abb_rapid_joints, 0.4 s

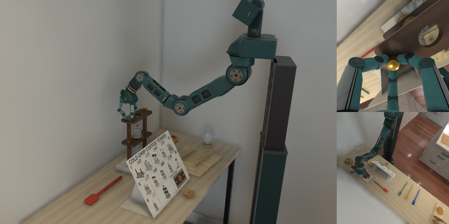R joints 14 47 78 12 -86 164, 642 -113 329, 0 0 -100, -100 -10 0, 18, tips 0 -17 150, 15 9 150, -15 9 150. Torso joints 756. Base. Camera 153 1765 1094, 13 -93 -35, -99 -15 3
MoveAbsJ [13.7,46.5,77.9,12.3,-86.4,164.4], vmax, fine, tool0;
g_MoveTo 18.1;
Set_thumb [0.0,-17.4,149.6];
Set_index [15.1,8.7,149.5];
Set_middle [-14.8,8.6,149.7];
Set_torso [755.8];
Set_base [0.0,0.0,0.0];

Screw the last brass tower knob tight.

MoveAbsJ [16.5,49.3,72.2,26.9,-91.0,143.2], vmax, fine, tool0;
g_MoveTo 20.0;
Set_thumb [0.0,-18.6,149.6];
Set_index [16.2,8.8,149.6];
Set_middle [-15.9,8.6,149.8];
